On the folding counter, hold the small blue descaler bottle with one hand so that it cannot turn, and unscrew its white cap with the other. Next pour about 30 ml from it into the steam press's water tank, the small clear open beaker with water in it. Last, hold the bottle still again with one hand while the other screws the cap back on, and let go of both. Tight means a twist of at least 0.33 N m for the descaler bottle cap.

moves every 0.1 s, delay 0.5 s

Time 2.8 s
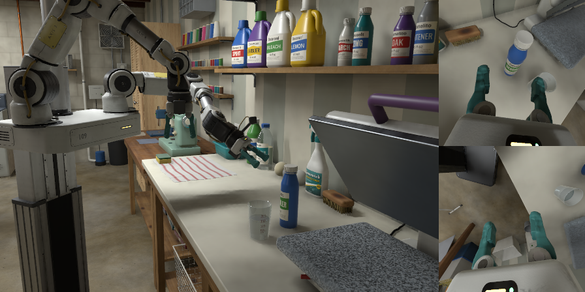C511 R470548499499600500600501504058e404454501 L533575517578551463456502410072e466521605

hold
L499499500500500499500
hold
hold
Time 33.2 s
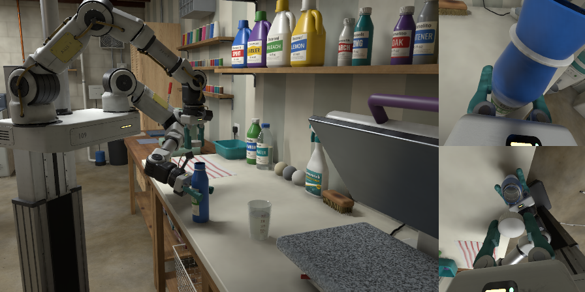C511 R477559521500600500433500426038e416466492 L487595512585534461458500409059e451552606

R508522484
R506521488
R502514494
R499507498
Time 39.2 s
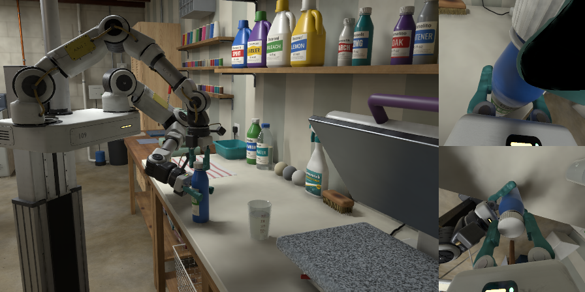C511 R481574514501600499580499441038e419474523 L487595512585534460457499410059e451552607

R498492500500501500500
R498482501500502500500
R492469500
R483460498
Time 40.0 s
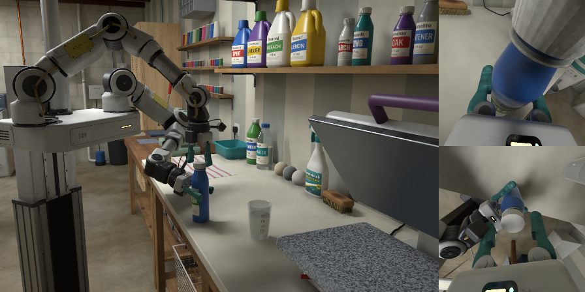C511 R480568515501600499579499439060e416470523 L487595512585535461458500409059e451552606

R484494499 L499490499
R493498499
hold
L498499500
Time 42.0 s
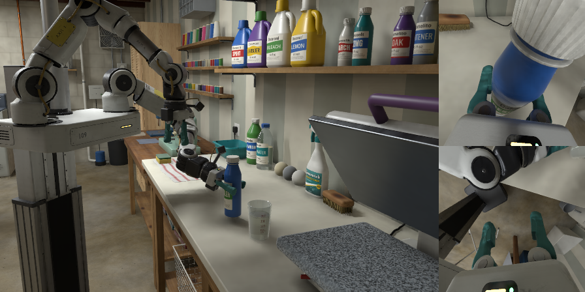C511 R464555513500600499579500439060e401455520 L518591514585534459456500410059e456544606

L539497480500501500500
L529501480
L519506484
L510508490
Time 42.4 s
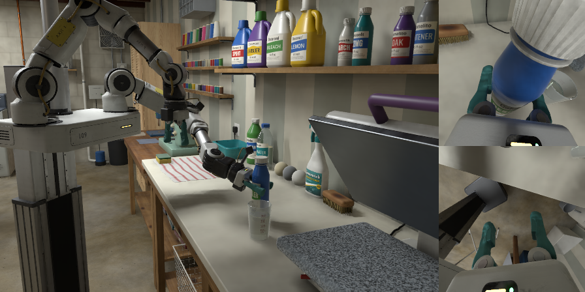C511 R464555513500600499579500439060e401455520 L539591511583535457454500411059e462541596

L503508496
L499505500
hold
hold
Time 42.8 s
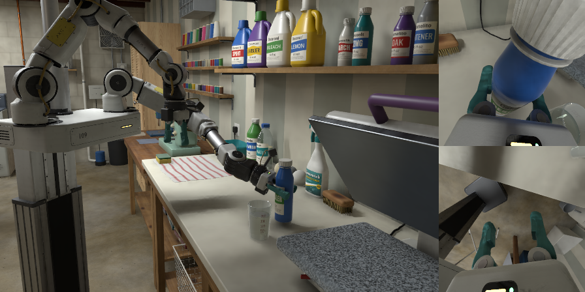C511 R464555513500600499579500439060e400455520 L553592504583535456454500411059e464540580

hold
L499499500500500500513
hold
hold
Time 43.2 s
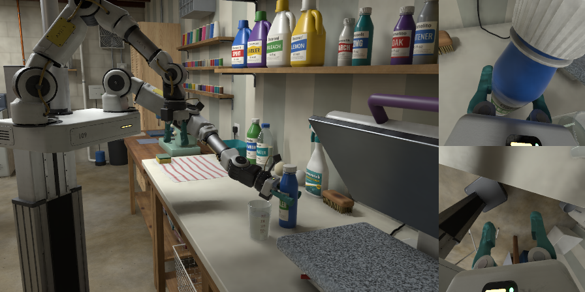C511 R464555513500600499579500439060e400455519 L554595503583535456454500411059e463542577

hold
hold
L496497501
L491495504
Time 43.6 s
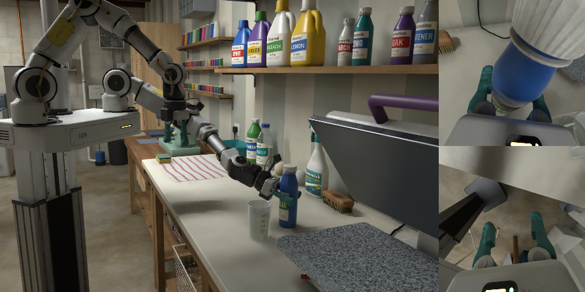C511 R464555513500600499579500439060e401455520 L555595503583535456454499411063e463542576

L483491508e501500525
L476488513e500499535
L471484515e500496538
L469481516e499493538
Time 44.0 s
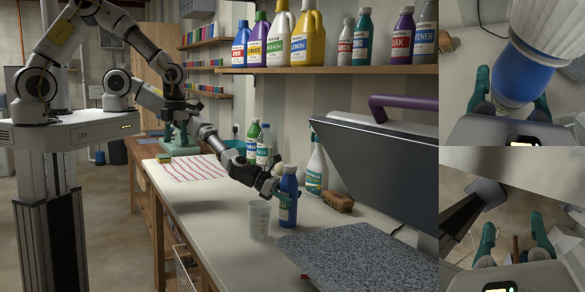C511 R464555513500600499579500439060e401455520 L554595503583535456454499411072e463541577

L470479515e498491534
L472478514e497490530
L478481510e497491522
L485486507e498494514
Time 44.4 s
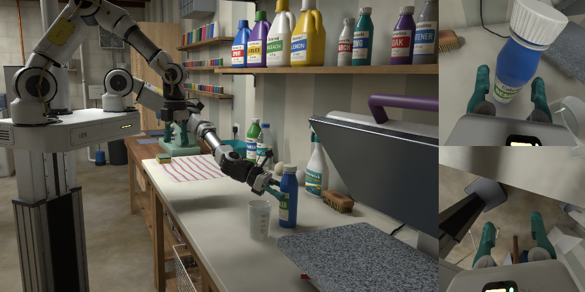C511 R464555513500600500579500439060e401455520 L546591508583535457454500411072e463540590

L492491503
hold
hold
hold
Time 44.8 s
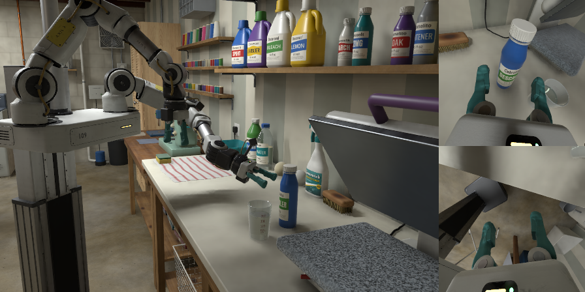C511 R464555513500600499579500439060e401455520 L534583513583535456454499411072e462537603

hold
hold
hold
hold
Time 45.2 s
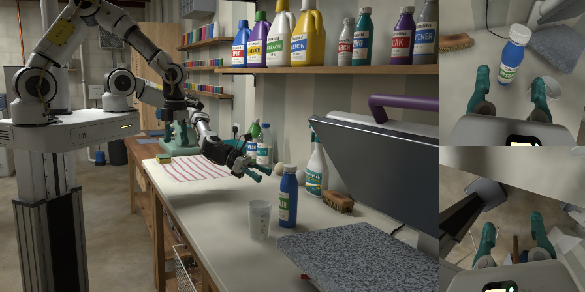C511 R464555513500600499579500439060e401456520 L533581514583535457454500411072e461536605

hold
hold
hold
hold
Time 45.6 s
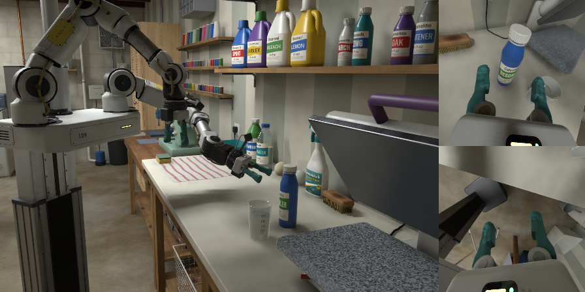C511 R464555513500600499579500439060e401455520 L533581514583535456454500411072e461536605

hold
hold
hold
hold
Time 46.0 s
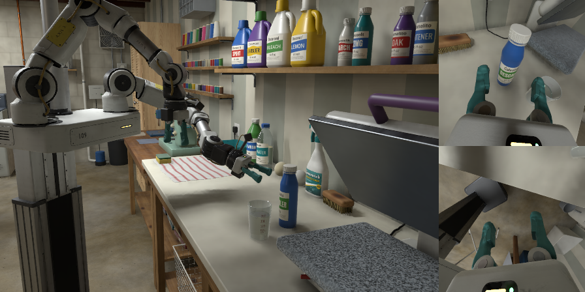C511 R464555513500600499579500439060e401455519 L533581514583535456454500411072e461536605

hold
hold
hold
hold
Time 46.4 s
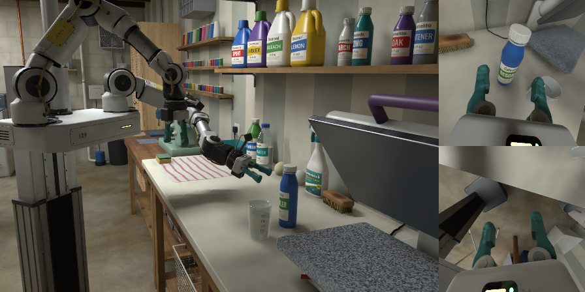C511 R464555513500600499579500439060e401455519 L533581514583535456454500411072e461536605

hold
hold
hold
hold
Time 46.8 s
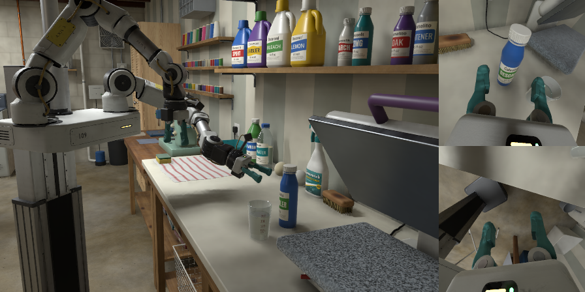C511 R464555513500600499579500439060e401455519 L533581514583535456454500411072e461536605

done
